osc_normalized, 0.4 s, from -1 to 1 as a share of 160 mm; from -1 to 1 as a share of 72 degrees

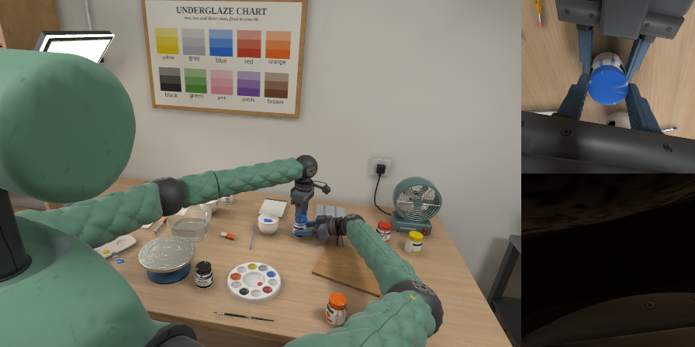R 1014 -7 779, 1 94 -35, -100 1 0, 52. L 1014 -4 833, 0 0 -100, -100 9 0, 46. Base. Camera -60 -326 1501, 83 38 -40, 43 -90 2

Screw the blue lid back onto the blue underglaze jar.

[0.000, 0.000, 0.000, 0.000, 0.000, 0.000, 0.24, 0.017, 0.004, 0.005, 0.000, 0.000, 0.000, 0.34, 0.000, 0.000, 0.000]
